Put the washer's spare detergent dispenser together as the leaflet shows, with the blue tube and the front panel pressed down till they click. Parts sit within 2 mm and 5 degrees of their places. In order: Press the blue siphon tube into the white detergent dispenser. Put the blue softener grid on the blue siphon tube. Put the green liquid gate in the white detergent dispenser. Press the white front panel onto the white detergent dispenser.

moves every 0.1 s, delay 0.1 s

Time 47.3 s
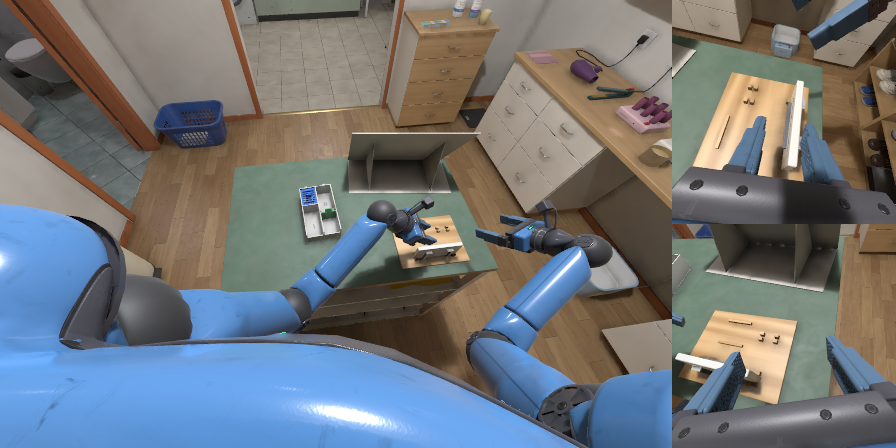C559 R620661346463565567588500548094e583645256 L576666339576565511514500401042e475646279

L519499491500501500500
L509499496
L503499499
hold
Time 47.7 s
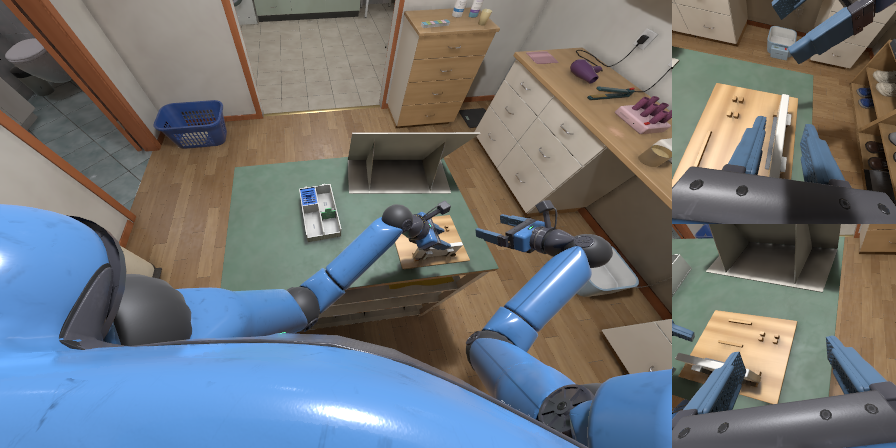C559 R620661346463565567588500548094e583645256 L584666335576564510513499401042e479645279

hold
hold
L505506500
L511513501
L511519501501500500500
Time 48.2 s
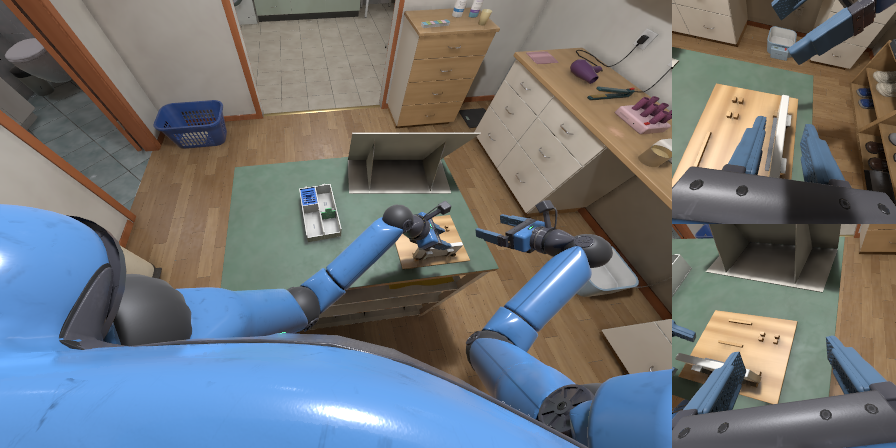C559 R620661346463565567588500548094e583645256 L585667336576564510513499401042e480645280

L508523502
L504522501
L501516500
L499508499
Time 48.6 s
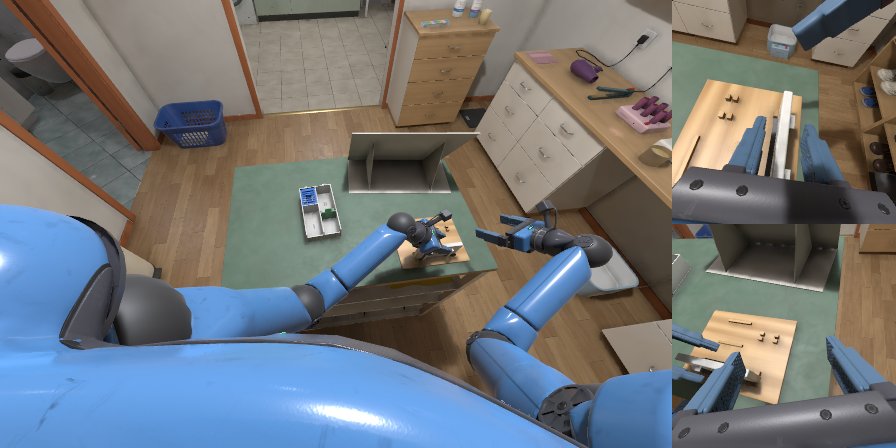C559 R620661346463565567588500548094e583645256 L589676336576564510513500401042e482644280

hold
hold
L500500500500500500460
L500500500500500500460
L500500500500500500460
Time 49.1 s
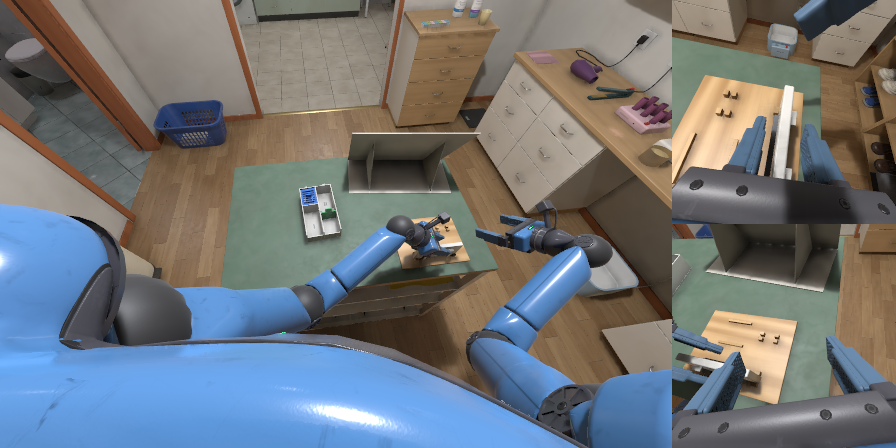C559 R620661346463565567588500548094e583645256 L589678336576564510513500401042e482644280

L500500500500500500462
hold
hold
L499498500
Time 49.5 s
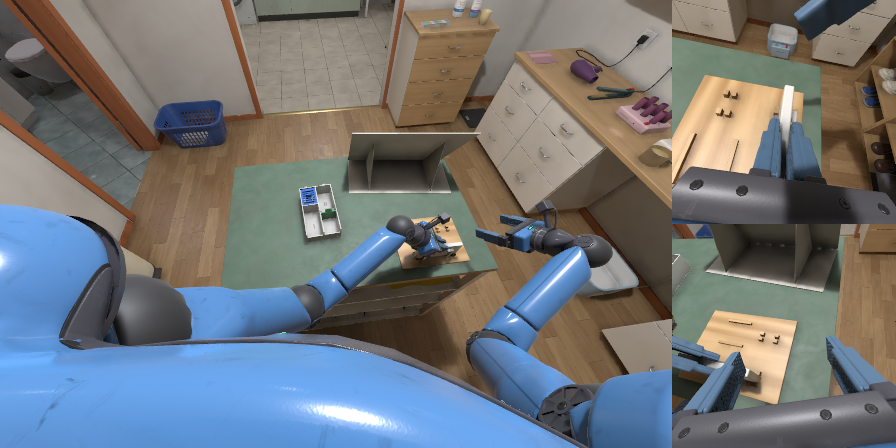C559 R620661346463565567588500548094e583645256 L589679336576564510513500401013e482644280

L499490500
L498481501
L487476507
L474475513500499500500
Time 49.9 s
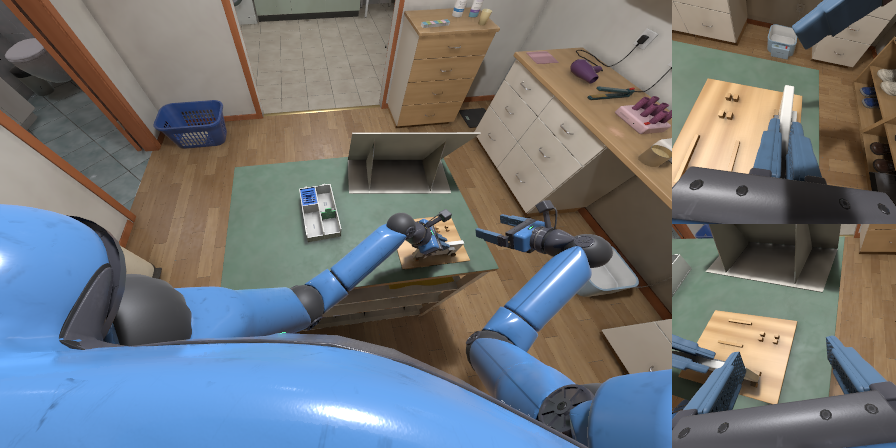C559 R620661346463565567588500548094e583645256 L588674336576564510513500401013e482644280

L463480518
L457485522
L454490524
L453492525500499500500
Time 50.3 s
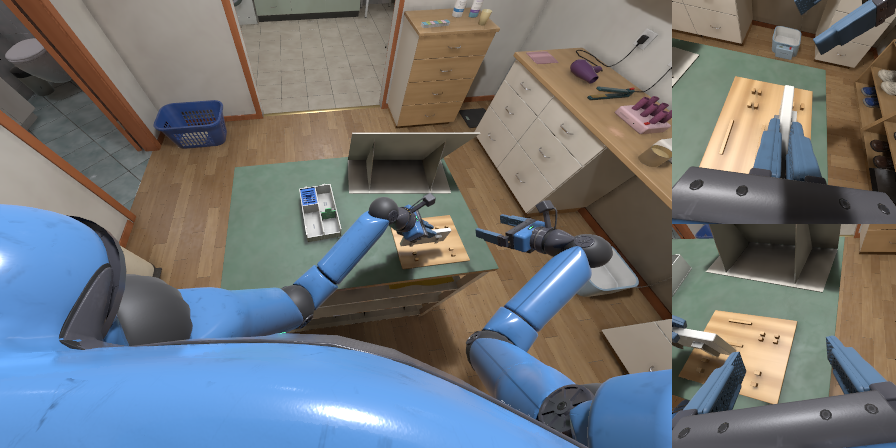C559 R620661346463564567588500548094e583645256 L573666344576564511514500401013e475646281

L453494524
L453494524
L454494524500499500500
L453495525
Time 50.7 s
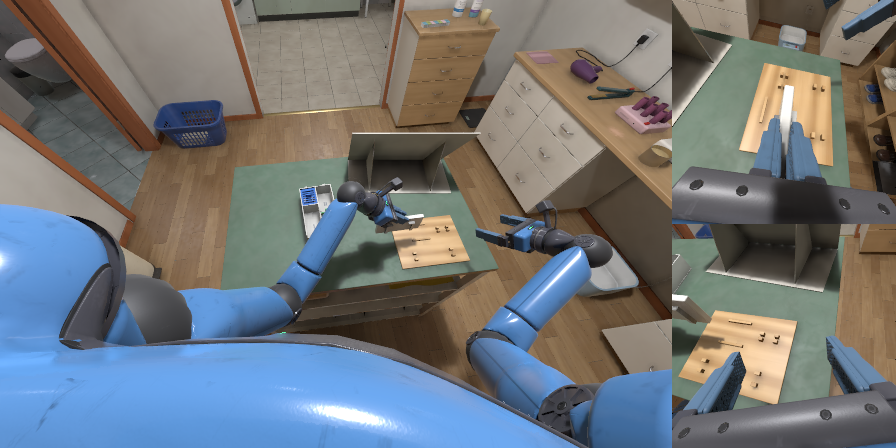C559 R620661346463564567588500548094e583645256 L553663354576564512515500401013e468647282

L453495525
L454495525500499500500
L454495526
L454495526
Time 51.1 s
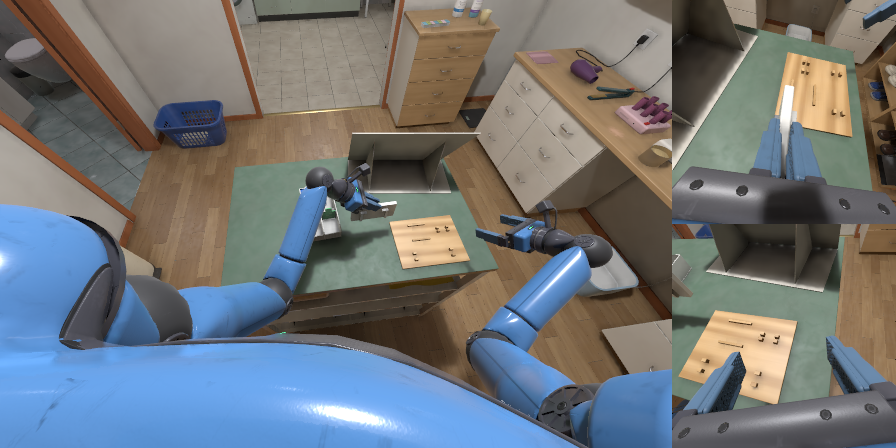C559 R620661346463564567588500548094e583645256 L532661365576564513516500401013e462647286

L455494527500499500500
L455495527
L456495528
L457494529500499500500
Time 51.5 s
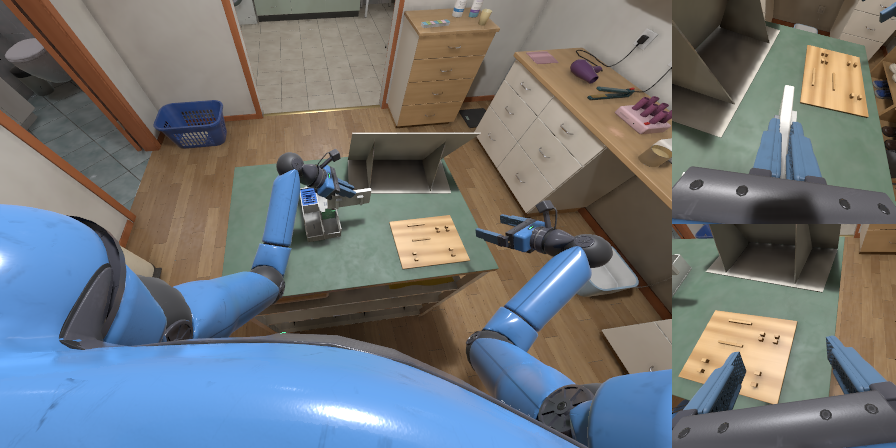C559 R620661346463564567588500548094e583645256 L512658377576564513517500402013e456644293

L458494531
L460495534
L465497538500499501500
L470500540
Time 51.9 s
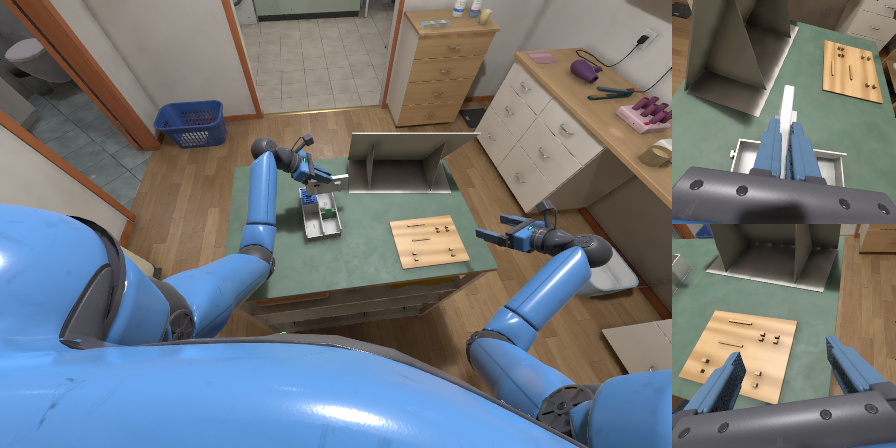C559 R620661346463564567588500548094e583645256 L493656391576564514518500402013e450638305

L477509536
L483518528501498500500
L491520515
L497517505
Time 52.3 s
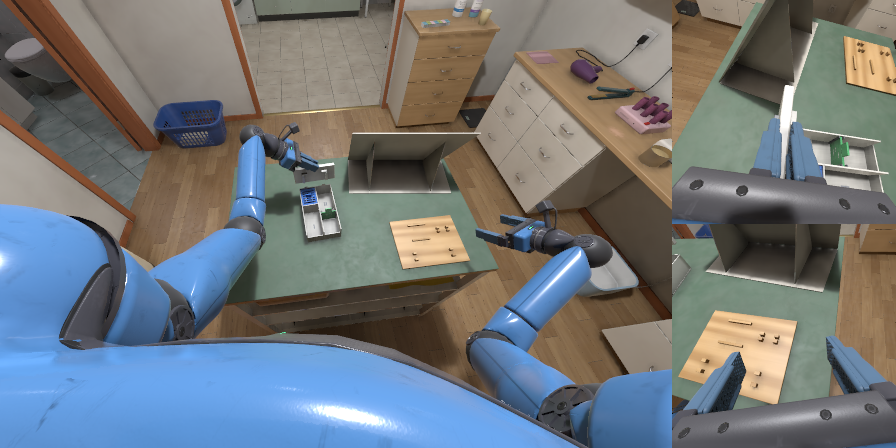C559 R620661346463565567588500548094e583645255 L483660406576564514519500402013e445627318

L500509501
L500503500
hold
hold
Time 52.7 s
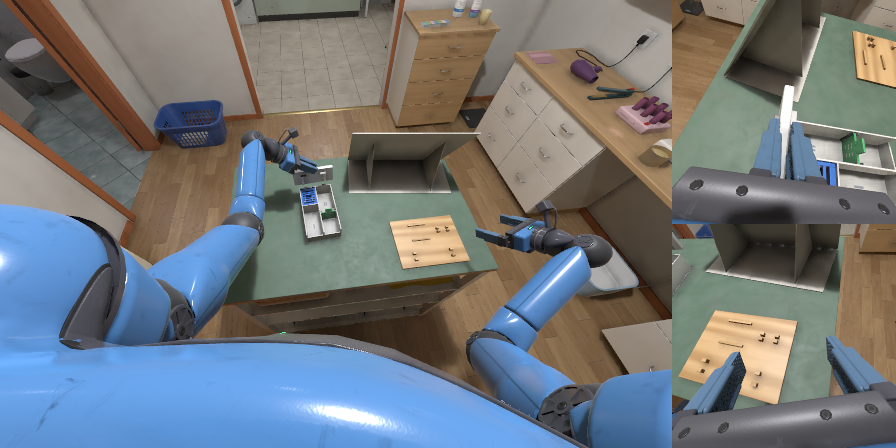C559 R620661346463565567588500548094e583645256 L482665408575564516520501402013e445626319

hold
hold
L500502500
L500504500
L500505500
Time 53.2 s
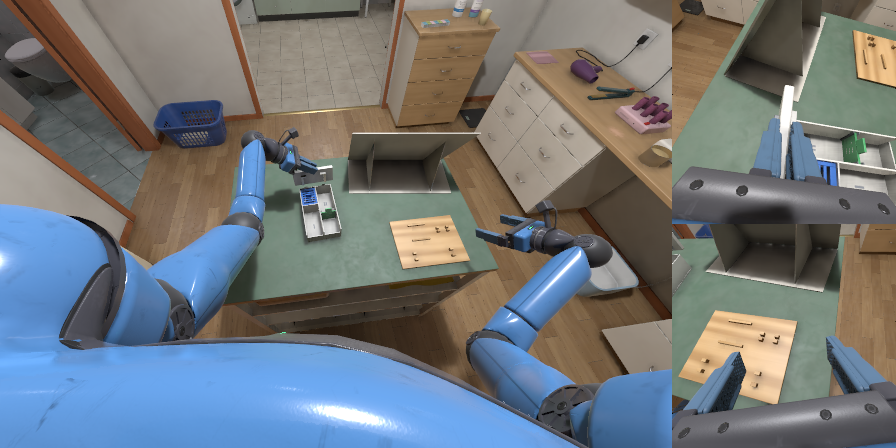C559 R620661346463565567588500548094e583645256 L482666408575564515520500402013e445626319

L500505500500500499500
L500505500
L500505500
L500505499
